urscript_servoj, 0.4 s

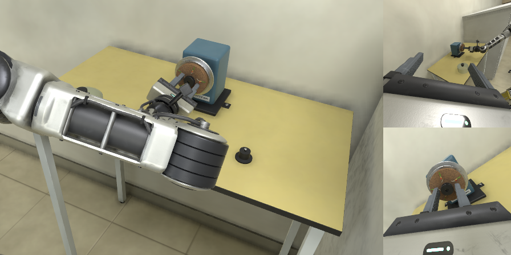R joints -49 77 13 119 -51 -52 -32, 442 -472 965, 95 -32 0, -29 -87 -40, 38. L joints 32 31 26 132 -74 87 -34, 347 189 1221, 40 -91 -7, -84 -33 -43, 110. Torso joints 405. Camera -350 -518 1436, 79 3 -61, 9 -99 7
servoj([-0.8544, 1.3354, 0.2243, 2.0824, -0.8834, -0.9156, -0.5671]) # right
rq_move(168) # right
servoj([0.5563, 0.5371, 0.4623, 2.2976, -1.2960, 1.5201, -0.5918]) # left
rq_move(0) # left
set_torso([0.405])

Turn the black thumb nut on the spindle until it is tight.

servoj([-0.8556, 1.3340, 0.2241, 2.0830, -0.8856, -0.9171, -0.5699]) # right
rq_move(255) # right
